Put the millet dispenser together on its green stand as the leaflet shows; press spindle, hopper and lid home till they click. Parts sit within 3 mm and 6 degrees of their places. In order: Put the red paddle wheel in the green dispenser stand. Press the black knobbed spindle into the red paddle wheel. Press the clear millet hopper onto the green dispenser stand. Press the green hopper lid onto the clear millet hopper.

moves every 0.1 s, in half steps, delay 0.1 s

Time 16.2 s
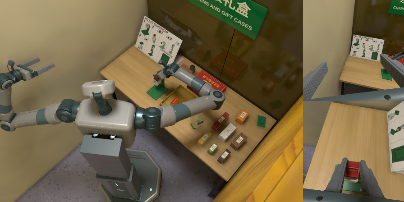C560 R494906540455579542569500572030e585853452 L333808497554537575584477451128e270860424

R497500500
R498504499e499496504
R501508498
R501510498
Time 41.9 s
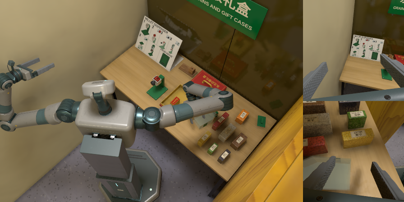C560 R569936457526579444409500458090e593834439 L333808497554537575584477451128e271860424

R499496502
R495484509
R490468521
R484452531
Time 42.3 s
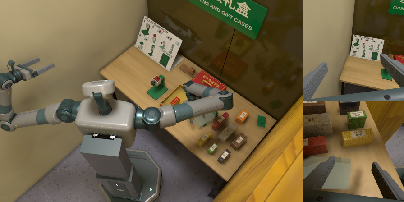C560 R569935458526579444409500458090e593834440 L333808497554537575584477451128e271860424

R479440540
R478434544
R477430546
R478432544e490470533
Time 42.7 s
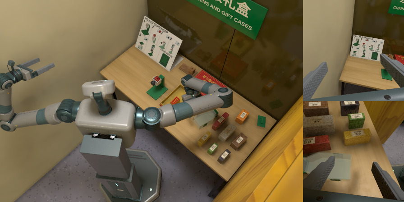C560 R565925465526579444409500458090e592831443 L333808497554537575584477451128e271860424

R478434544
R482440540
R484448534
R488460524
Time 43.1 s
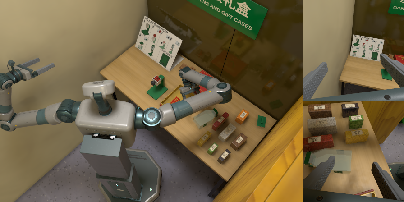C560 R562914473526579444409500458090e591827448 L333808497554537575584477451128e270860424

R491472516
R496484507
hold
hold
